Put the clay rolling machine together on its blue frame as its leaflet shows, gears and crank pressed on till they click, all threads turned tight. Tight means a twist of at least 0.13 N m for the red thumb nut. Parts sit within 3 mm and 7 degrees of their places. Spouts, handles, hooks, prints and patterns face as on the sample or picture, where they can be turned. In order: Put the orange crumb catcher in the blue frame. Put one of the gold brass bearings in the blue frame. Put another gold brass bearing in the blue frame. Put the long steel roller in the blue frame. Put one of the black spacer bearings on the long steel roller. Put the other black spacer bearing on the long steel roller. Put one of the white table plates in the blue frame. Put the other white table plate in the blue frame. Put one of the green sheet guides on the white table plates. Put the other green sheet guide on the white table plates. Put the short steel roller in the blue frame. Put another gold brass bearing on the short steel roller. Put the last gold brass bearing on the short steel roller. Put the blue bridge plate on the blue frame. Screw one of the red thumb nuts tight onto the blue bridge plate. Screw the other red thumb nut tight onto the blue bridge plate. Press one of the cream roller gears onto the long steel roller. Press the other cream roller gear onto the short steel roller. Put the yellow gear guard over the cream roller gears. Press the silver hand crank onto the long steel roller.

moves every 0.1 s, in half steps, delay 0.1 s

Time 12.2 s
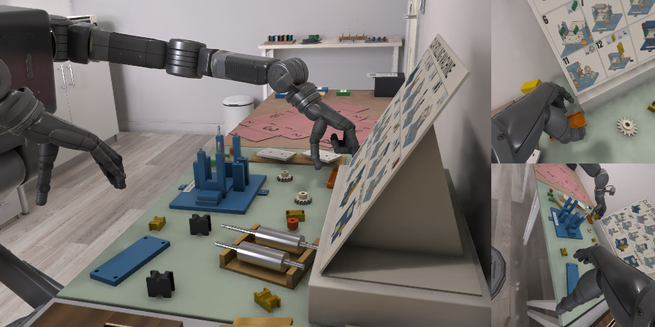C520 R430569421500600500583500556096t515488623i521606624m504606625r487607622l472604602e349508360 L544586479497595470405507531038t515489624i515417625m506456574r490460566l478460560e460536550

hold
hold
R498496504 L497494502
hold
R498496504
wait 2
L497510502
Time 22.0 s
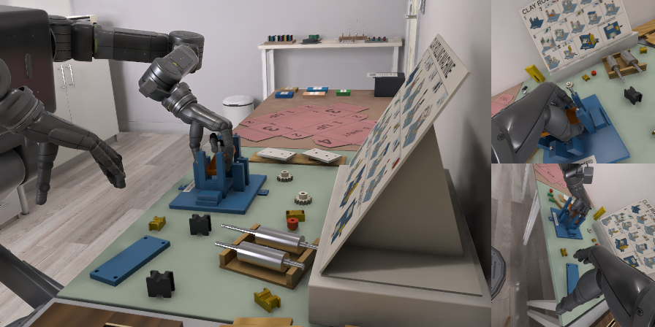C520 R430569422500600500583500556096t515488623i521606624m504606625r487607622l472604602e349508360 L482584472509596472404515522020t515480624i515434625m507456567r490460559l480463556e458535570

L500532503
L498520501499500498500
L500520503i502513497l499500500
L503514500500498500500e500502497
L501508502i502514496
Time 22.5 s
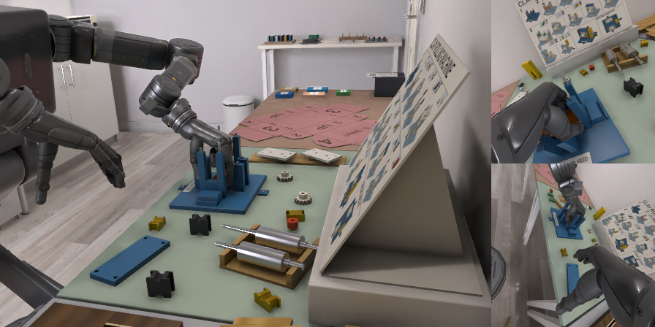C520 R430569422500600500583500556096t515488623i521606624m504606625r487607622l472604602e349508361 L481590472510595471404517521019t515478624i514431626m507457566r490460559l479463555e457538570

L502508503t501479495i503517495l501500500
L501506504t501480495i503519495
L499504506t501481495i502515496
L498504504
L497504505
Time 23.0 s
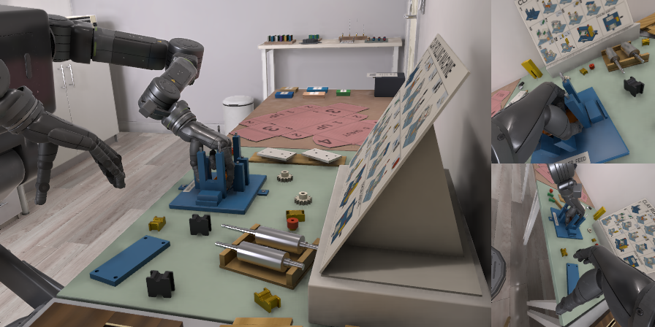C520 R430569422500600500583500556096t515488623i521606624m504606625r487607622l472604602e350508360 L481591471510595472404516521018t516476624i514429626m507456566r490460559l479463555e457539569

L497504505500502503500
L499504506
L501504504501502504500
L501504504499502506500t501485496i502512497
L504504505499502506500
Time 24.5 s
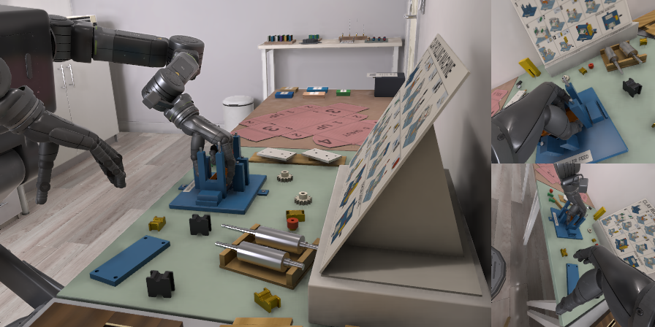C520 R430569422500600500583500556096t515488623i521606624m504606625r487607622l472604602e349508361 L481586472504596473403510522018t516475624i514427626m507456567r490460559l479463555e458536570

L498470501
L497472502
L497470502
L497472502
L498472501
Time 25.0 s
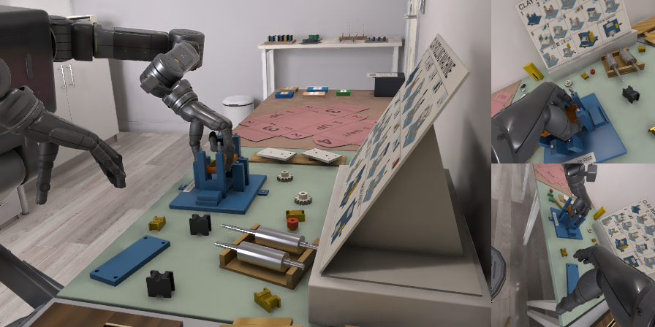C520 R430569422500600500583500556096t515488623i521606624m504606625r487607622l472604602e349508360 L481579472504596473403510522018t516475624i514427626m507456567r490460559l479463555e459531570

L498472501
L498472501
L498472501
L498472501
L497474502
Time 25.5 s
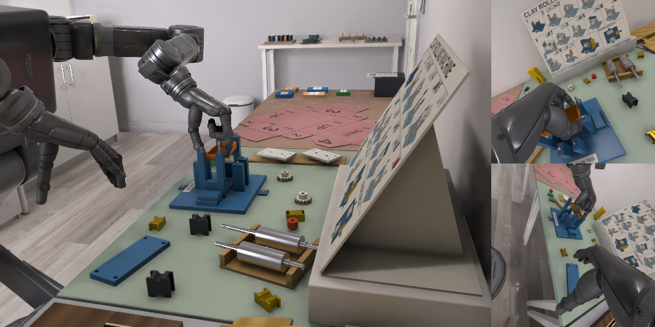C520 R430569422500600500583500556096t515488623i521606624m504606625r487607622l472604602e349508360 L481572472504596473403510522018t516475624i514427626m507456567r490460559l479463555e459528570

L497474502
L498476501e502482499
L498484501
hold
L500498503
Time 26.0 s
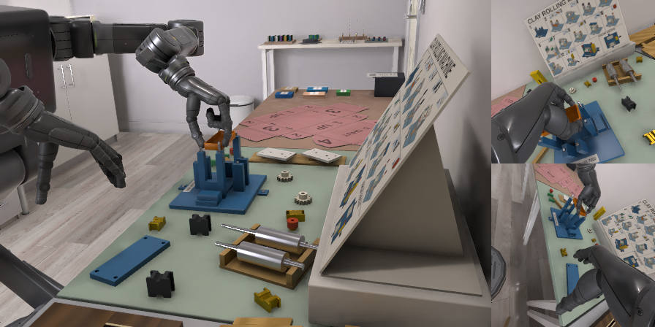C520 R430569422500600500583500556096t515488623i521606624m504606625r487607622l472604602e349508360 L480568472504596473403510522018t516475624i514427626m507456567r490460559l479463555e459525570

hold
L500498503500500497500
L495496504500500490500
L491494505498500484500
L491502505497500487500
L497514505
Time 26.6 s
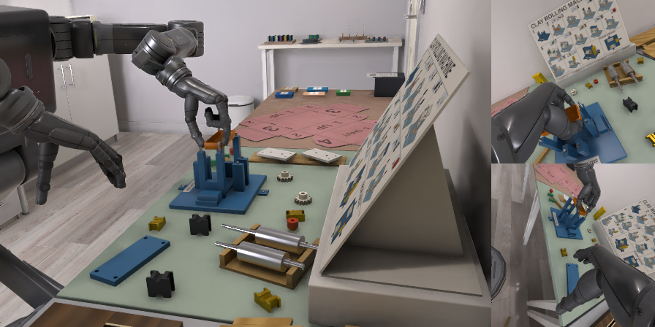C520 R430569422500600500583500556096t515488623i521606624m504606625r487607622l472604602e349508360 L480567472512595472404518522018t516475624i514427626m507456567r490460559l479463555e459526570

L500528503
L501536502500498497500
L498544501e499522496
L498546501e498522497
L498546501499500498500e496526498
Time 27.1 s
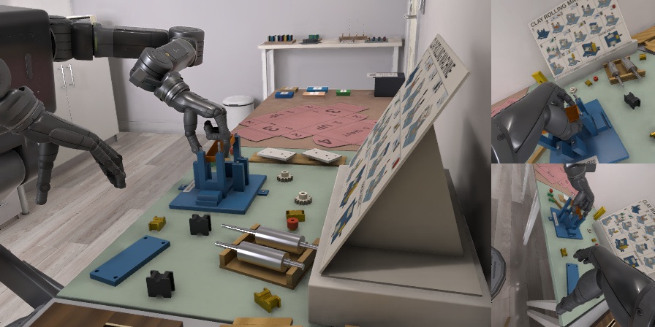C520 R430569422500600500583500556096t515488623i521606624m504606625r487607622l472604602e349508360 L480577472514595473404520521018t516475624i515427626m507456567r490460559l479463555e459532570

L500546503498500497500e494528499
L500544503
L498536501499498498500
L498526501
L500514503
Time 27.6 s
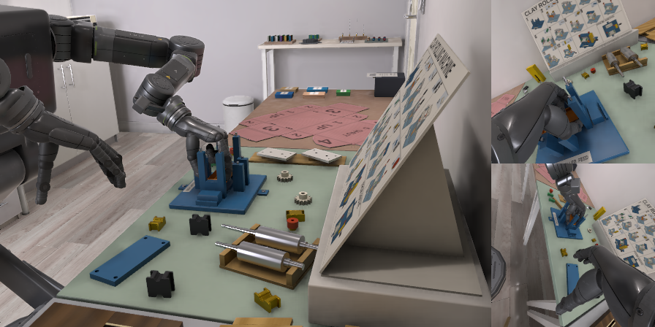C520 R430569422500600500583500556096t515488623i521606624m504606625r487607622l472604602e349508360 L480589472516595472405522520018t516475624i514427626m507456567r490460559l479463555e457538569

L500508503
L500508503
L498508504
L497506505
L495504504
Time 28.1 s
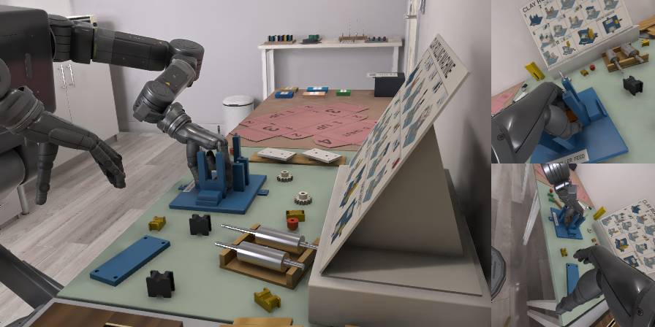C520 R430569422500600500583500556096t515488623i521606624m504606625r487607622l472604602e349508361 L480591472516595472405522520018t516474623i514427626m507456567r490460559l479463555e457539569

L494502505
hold
L497500505500502503500
L498500504501502504500
L500500503501502504500
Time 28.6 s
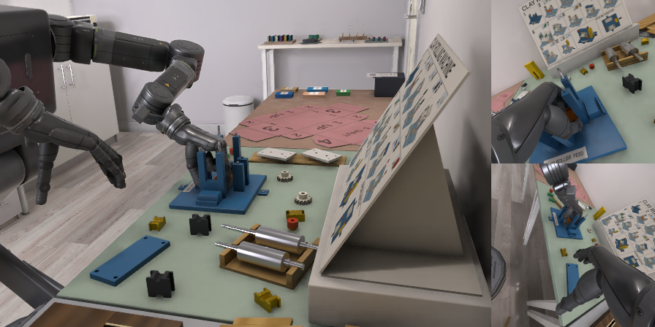C520 R430569422500600500583500556096t515488623i521606624m504606625r487607622l472604602e349508360 L479592472514595473404520521018t516474623i514426626m507456567r490460559l479463555e457539569

L501502504499502506500
L502502503499502506500
L502502503
hold
hold
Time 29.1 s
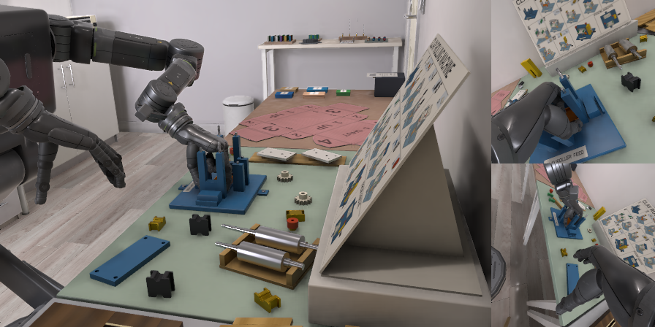C520 R430569422500600500583500556096t515488623i521606624m504606625r487607622l472604602e350508361 L479592472511596473404517521018t516474623i514426626m507456567r490460559l479463555e457539569

Lt501493498i501507499
Lt500499500i500501500
Lt500501500i500499500
Lt500502500i500499500
Lt500503500i500499500
Lt500504501i500498500
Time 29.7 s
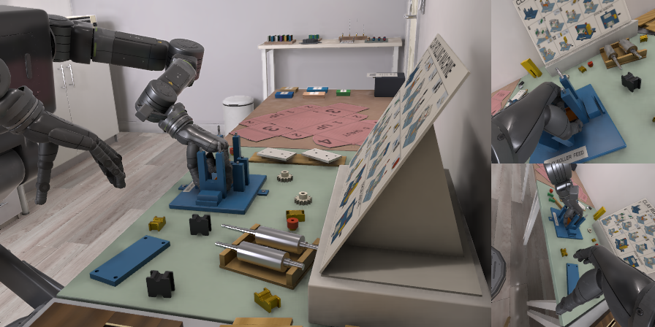C520 R430569422500600500583500556096t515488623i521606624m504606625r487607622l472604602e350508361 L479592472511596473404517521020t516475623i514424626m507456567r490460559l479463555e457539569

Lt500505501i500497500
Li500498500
Lt499506501
hold
L500502503500502503500t499507501
hold
Lt499508501
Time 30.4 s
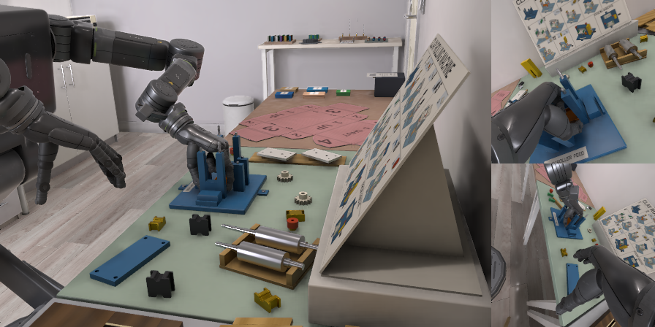C520 R430569422500600500583500556096t515488623i521606624m504606625r487607622l472604602e350508361 L480592472510596473404516522023t516476623i514421626m507456567r490460559l479463555e457539569

L498502504
Lt499508501
Lt499508501
R498490501 Lt499509501
R498478501
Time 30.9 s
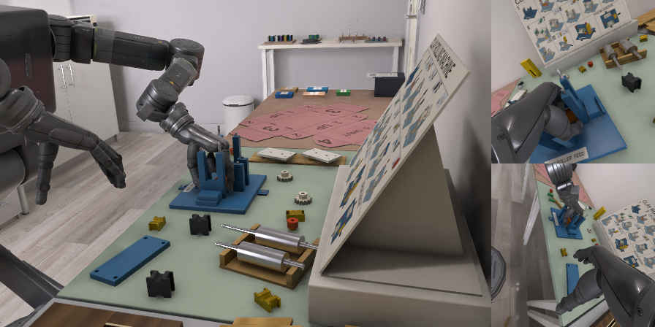C520 R430569422500600500583500556096t515488623i521606624m504606625r487607622l472604602e349508360 L480592472510596473404516522023t516477623i514421626m507456567r490460559l479463555e457539569

R500462503
R498446504 Lt499509501
R500436503
R500434503 Lt499509501
R500442503 Lt499509501
